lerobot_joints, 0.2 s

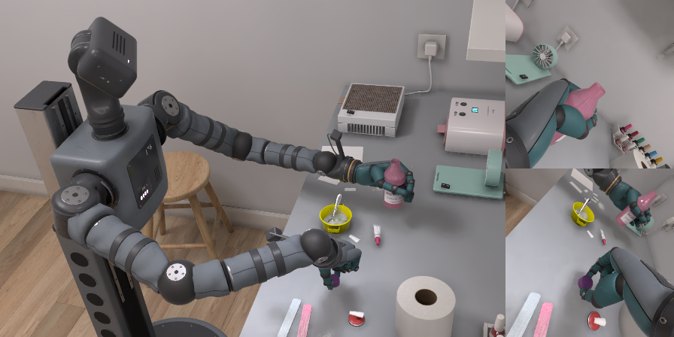R joints 77 22 -75 60 100 -66 -48, 540 -28 53, 0 -1 -100, 19 98 -1, 10, tips 15 30 124, 15 65 126, 7 45 63, -10 43 56, -22 41 51. L joints 33 34 -28 79 17 -9 111, 660 197 134, 66 -75 -7, -75 -66 -5, 0, tips 16 -39 120, 22 -54 122, 5 -44 120, -12 -53 122, -27 -58 107. Torso joints 605. Camera 768 -909 1041, -32 74 -60, 94 32 -11
{"right_j1.pos": 77.2, "right_j2.pos": 21.8, "right_j3.pos": -74.7, "right_j4.pos": 60.0, "right_j5.pos": 100.3, "right_j6.pos": -66.5, "right_j7.pos": -47.7, "right_grip.pos": 11, "right_thumb_x.pos": 15.1, "right_thumb_y.pos": 29.6, "right_thumb_z.pos": 124.3, "right_index_x.pos": 15.2, "right_index_y.pos": 65.1, "right_index_z.pos": 125.8, "right_middle_x.pos": 6.5, "right_middle_y.pos": 44.8, "right_middle_z.pos": 63.0, "right_ring_x.pos": -9.7, "right_ring_y.pos": 42.6, "right_ring_z.pos": 56.1, "right_little_x.pos": -21.7, "right_little_y.pos": 41.4, "right_little_z.pos": 50.9, "left_j1.pos": 33.2, "left_j2.pos": 34.4, "left_j3.pos": -27.9, "left_j4.pos": 78.5, "left_j5.pos": 17.1, "left_j6.pos": -9.1, "left_j7.pos": 110.5, "left_grip.pos": 0, "left_thumb_x.pos": 15.8, "left_thumb_y.pos": -39.4, "left_thumb_z.pos": 120.5, "left_index_x.pos": 21.8, "left_index_y.pos": -54.0, "left_index_z.pos": 122.3, "left_middle_x.pos": 4.7, "left_middle_y.pos": -44.3, "left_middle_z.pos": 119.5, "left_ring_x.pos": -12.4, "left_ring_y.pos": -53.3, "left_ring_z.pos": 121.8, "left_little_x.pos": -27.1, "left_little_y.pos": -57.6, "left_little_z.pos": 107.4, "t1.pos": 605.2}

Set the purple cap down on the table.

{"right_j1.pos": 74.7, "right_j2.pos": 20.9, "right_j3.pos": -74.6, "right_j4.pos": 58.3, "right_j5.pos": 99.5, "right_j6.pos": -64.7, "right_j7.pos": -49.6, "right_grip.pos": 0, "right_thumb_x.pos": 16.2, "right_thumb_y.pos": 46.5, "right_thumb_z.pos": 119.4, "right_index_x.pos": 18.1, "right_index_y.pos": 45.7, "right_index_z.pos": 119.1, "right_middle_x.pos": 6.5, "right_middle_y.pos": 44.8, "right_middle_z.pos": 63.0, "right_ring_x.pos": -9.8, "right_ring_y.pos": 42.8, "right_ring_z.pos": 55.9, "right_little_x.pos": -21.0, "right_little_y.pos": 40.6, "right_little_z.pos": 51.8, "left_j1.pos": 41.6, "left_j2.pos": 38.6, "left_j3.pos": -38.0, "left_j4.pos": 68.0, "left_j5.pos": 24.1, "left_j6.pos": -1.7, "left_j7.pos": 111.8, "left_grip.pos": 0, "left_thumb_x.pos": 15.8, "left_thumb_y.pos": -68.2, "left_thumb_z.pos": 107.2, "left_index_x.pos": 20.5, "left_index_y.pos": -43.0, "left_index_z.pos": 118.3, "left_middle_x.pos": 4.8, "left_middle_y.pos": -43.5, "left_middle_z.pos": 119.0, "left_ring_x.pos": -12.4, "left_ring_y.pos": -52.7, "left_ring_z.pos": 121.8, "left_little_x.pos": -26.4, "left_little_y.pos": -53.8, "left_little_z.pos": 106.6, "t1.pos": 605.2}
